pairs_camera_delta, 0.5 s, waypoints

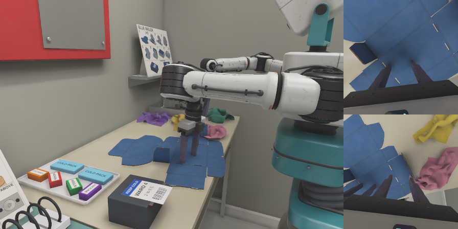R 133 20 1100, -14 96 26, 71 -9 70, 59. L 69 173 935, -9 95 31, 62 -19 76, 70. Base. Camera 429, 3 -96 -27

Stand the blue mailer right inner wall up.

R: position x=+84 y=+2 z=+26 rotation rx=-0.4 ry=+47.1 rz=+8.8 | L: position x=+0 y=+11 z=+2 rotation rx=+0.1 ry=+0.1 rz=+0.1 grip=+1
